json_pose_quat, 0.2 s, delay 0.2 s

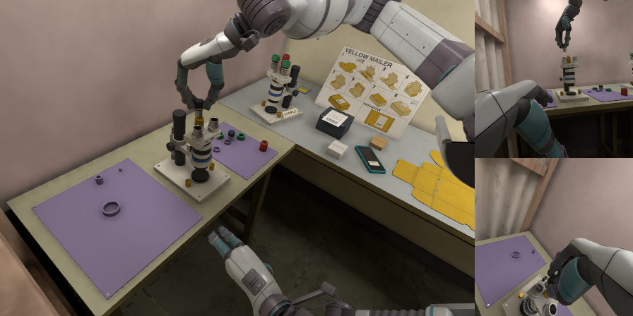R 680 -149 301, 0 -1 -100, 99 17 0, 16, tips 21 39 153, 34 75 154, 8 77 154. L 458 18 30, 32 -60 -74, -89 9 -46, 119, tips 21 14 152, 30 -130 154, 6 -130 154. Base. Camera 402 366 636, 22 -72 -65, -91 -39 13
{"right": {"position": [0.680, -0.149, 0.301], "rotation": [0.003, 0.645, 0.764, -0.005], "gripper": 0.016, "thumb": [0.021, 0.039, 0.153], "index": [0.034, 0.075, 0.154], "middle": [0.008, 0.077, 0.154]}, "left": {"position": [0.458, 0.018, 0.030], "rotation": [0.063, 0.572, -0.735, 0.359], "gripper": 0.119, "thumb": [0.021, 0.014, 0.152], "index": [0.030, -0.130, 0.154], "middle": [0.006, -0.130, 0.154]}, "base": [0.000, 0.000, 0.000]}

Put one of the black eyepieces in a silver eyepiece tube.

{"right": {"position": [0.678, -0.142, 0.280], "rotation": [0.001, 0.645, 0.764, -0.004], "gripper": 0.001, "thumb": [0.022, 0.050, 0.150], "index": [0.033, 0.070, 0.153], "middle": [0.008, 0.072, 0.152]}, "left": {"position": [0.458, 0.018, 0.031], "rotation": [0.062, 0.572, -0.735, 0.359], "thumb": [0.021, 0.013, 0.152]}}
